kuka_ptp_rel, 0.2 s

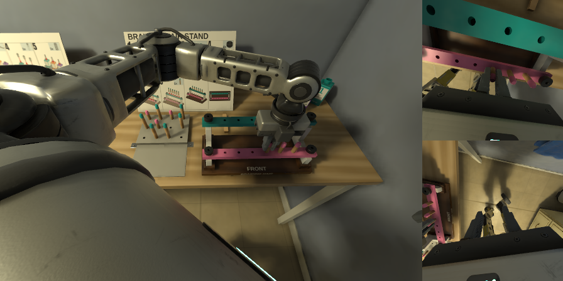R joints 95 59 -81 130 -80 98 100, 325 -203 232, 0 0 -100, -47 -88 0, 42. L joints 78 28 -87 101 79 -90 111, 418 73 110, 0 0 -100, 61 -79 0, 12. Torso joints 466. Base. Head 37 53. Camera 99 45 491, 49 37 -79, 60 -80 0

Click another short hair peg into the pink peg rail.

R: PTP_REL {A1 -0.03, A2 -0.06, A3 -0.02, A4 -0.15, A5 -0.02, A6 0.01, A7 -0.09}
L: PTP_REL {A1 -0.52, A2 -0.11, A3 -0.31, A4 -0.39, A5 -0.52, A6 0.48, A7 -0.21}
L: GRIP(0.0)
